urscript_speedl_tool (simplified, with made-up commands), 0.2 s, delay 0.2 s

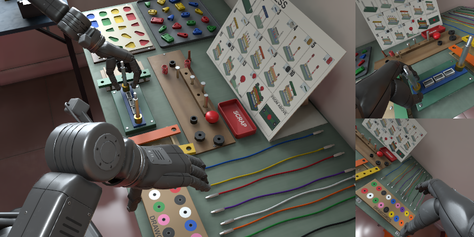R -29 538 323, 0 100 0, 86 0 51, 96, tips 15 -12 123, 21 106 124, 4 106 125, -13 107 122, -28 104 102. L -164 740 805, 11 93 -36, -96 0 -28, 30, tips 16 -24 125, 24 -69 126, 7 -68 125, -10 -41 61, -22 -40 56. Camera 784, -1 74 67, 100 1 0

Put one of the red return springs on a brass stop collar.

right: speedl(in_tool([0.000, 0.001, 0.001, 0.00, 0.00, 0.00]), a=5)
right: rq_move(0)
right: set_thumb([0.000, 0.000, 0.000])
right: set_index([0.000, 0.000, 0.000])
right: set_middle([0.000, 0.000, 0.000])
right: set_ring([0.000, 0.000, 0.000])
right: set_little([0.000, 0.000, 0.000])
left: speedl(in_tool([0.067, -0.001, -0.169, 0.00, 0.00, 0.00]), a=5)
left: rq_move(176)
left: set_thumb([-0.006, -0.003, 0.000])
left: set_index([0.000, 0.000, 0.000])
left: set_middle([0.000, 0.000, 0.000])
left: set_ring([0.000, 0.000, 0.000])
left: set_little([-0.002, -0.001, 0.005])
